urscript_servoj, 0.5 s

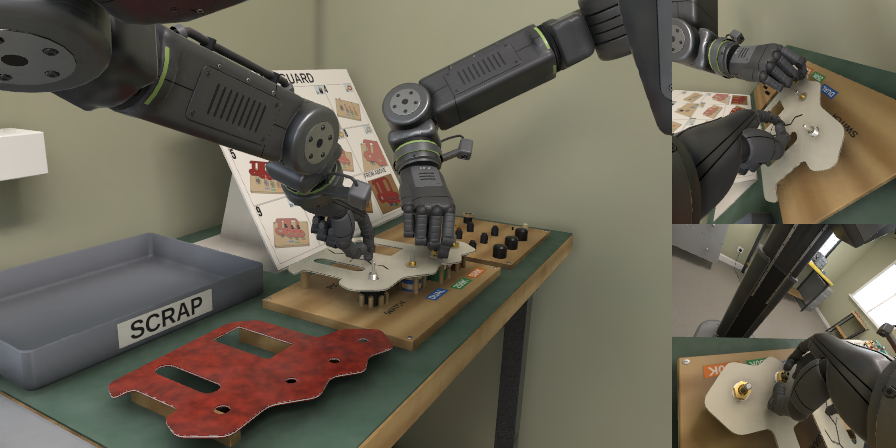R joints 80 22 -112 71 131 -76 -115, 446 -74 29, -6 3 -100, -87 50 7, 9, tips 15 24 90, 15 55 91, 5 36 60, -8 34 54, -18 33 49. L joints 73 43 -103 107 55 -32 9, 474 59 35, 14 0 -99, -38 92 -5, 0, tips 27 -66 80, 24 -92 101, 5 -33 54, -8 -32 50, -19 -32 46. Torso joints 792. Base. Camera -68 461 273, 78 -57 -26, -59 -81 1
servoj([1.4048, 0.3830, -1.9516, 1.2383, 2.2899, -1.3256, -1.9993]) # right
rq_move(225) # right
set_thumb([0.015, 0.024, 0.090]) # right
set_index([0.015, 0.055, 0.091]) # right
set_middle([0.005, 0.036, 0.060]) # right
set_ring([-0.008, 0.034, 0.054]) # right
set_little([-0.018, 0.033, 0.049]) # right
servoj([1.2688, 0.7463, -1.7961, 1.8742, 0.9632, -0.5525, 0.1605]) # left
rq_move(255) # left
set_thumb([0.027, -0.066, 0.080]) # left
set_index([0.024, -0.092, 0.101]) # left
set_middle([0.005, -0.033, 0.054]) # left
set_ring([-0.008, -0.032, 0.050]) # left
set_little([-0.019, -0.032, 0.046]) # left
set_torso([0.792])
set_base([0.000, 0.000, 0.0000])

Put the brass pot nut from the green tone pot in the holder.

servoj([1.4357, 0.5969, -1.9887, 1.5113, 2.3142, -0.8607, -1.5411]) # right
rq_move(219) # right
set_thumb([0.015, 0.022, 0.091]) # right
set_index([0.015, 0.056, 0.091]) # right
set_middle([0.005, 0.036, 0.062]) # right
set_ring([-0.008, 0.034, 0.056]) # right
set_little([-0.018, 0.033, 0.050]) # right
servoj([1.2717, 0.7243, -1.8127, 1.8535, 0.9658, -0.5894, 0.1555]) # left
rq_move(254) # left
set_index([0.023, -0.072, 0.105]) # left
set_ring([-0.008, -0.032, 0.049]) # left
set_little([-0.018, -0.032, 0.046]) # left
set_torso([0.791])
